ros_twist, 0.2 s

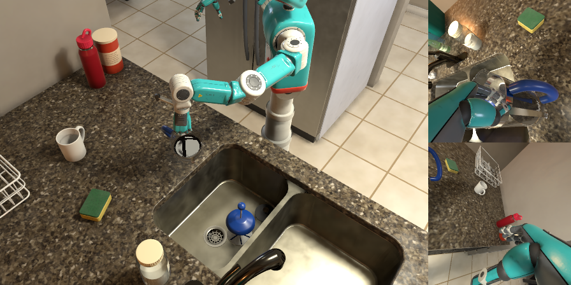R 287 -14 1276, 0 0 -100, 100 0 0, 63, tips 10 -8 81, 14 69 82, 3 70 83, -8 70 80, -19 69 68. L 408 335 1126, -4 -51 -86, -14 -85 51, 0, tips 13 -29 81, 13 -37 82, 5 -33 82, -9 -30 80, -18 -31 71. Camera 365 1153 1993, -5 -65 -76, -100 9 -1

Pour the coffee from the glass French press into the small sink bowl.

right_twist: {linear: {x: 0.000, y: 0.000, z: 0.000}, angular: {x: 0.00, y: 0.00, z: 0.00}}
right_gripper: {position: 0.063}
right_thumb: {thumb_x: 0.000, thumb_y: 0.000, thumb_z: 0.000}
right_index: {index_x: 0.000, index_y: 0.000, index_z: 0.000}
right_middle: {middle_x: 0.000, middle_y: 0.000, middle_z: 0.000}
right_ring: {ring_x: 0.000, ring_y: 0.000, ring_z: 0.000}
right_little: {little_x: 0.000, little_y: 0.000, little_z: 0.000}
left_twist: {linear: {x: 0.003, y: 0.010, z: -0.008}, angular: {x: -0.52, y: -0.02, z: 0.94}}
left_gripper: {position: 0.001}
left_thumb: {thumb_x: 0.000, thumb_y: 0.000, thumb_z: 0.000}
left_index: {index_x: 0.000, index_y: 0.000, index_z: 0.000}
left_middle: {middle_x: -0.001, middle_y: -0.008, middle_z: -0.001}
left_ring: {ring_x: -0.003, ring_y: -0.010, ring_z: 0.007}
left_little: {little_x: 0.000, little_y: 0.000, little_z: 0.000}
